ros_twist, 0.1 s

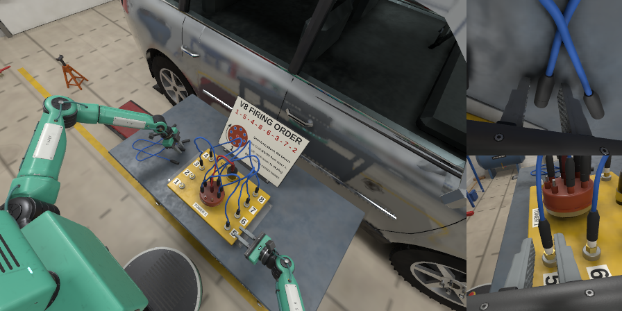R 496 -216 127, 2 97 -24, 100 -2 1, 22. L 652 333 15, 19 -32 -93, 87 50 0, 32. Base. Camera 305 -279 1023, 43 30 -85, 64 -76 6

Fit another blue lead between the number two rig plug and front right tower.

right_twist: {linear: {x: 0.000, y: 0.000, z: 0.000}, angular: {x: 0.00, y: 0.00, z: 0.00}}
right_gripper: {position: 0.022}
left_twist: {linear: {x: 0.000, y: 0.000, z: 0.000}, angular: {x: 0.00, y: 0.00, z: 0.00}}
left_gripper: {position: 0.000}
cmd_vel: {linear: {x: 0.000, y: 0.000}, angular: {z: 0.00}}
